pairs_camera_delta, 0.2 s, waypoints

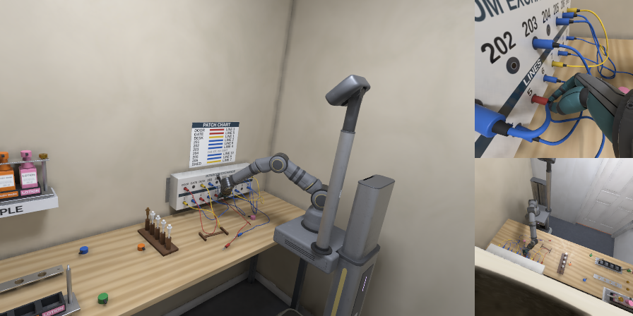R -110 237 1648, -68 49 55, 69 15 71, 0, tips 8 35 104, 13 48 105, 6 37 55. Base. Camera 777, 11 -96 -26

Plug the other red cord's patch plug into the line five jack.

position x=+0 y=+0 z=+0 rotation rx=+0.4 ry=-0.3 rz=+0.3 thumb thumb_x=+6 thumb_y=+14 thumb_z=-5 index index_x=+2 index_y=-12 index_z=-5 middle middle_x=+0 middle_y=+0 middle_z=+0 | base forward=+0 left=+0 turn_left=+0.0
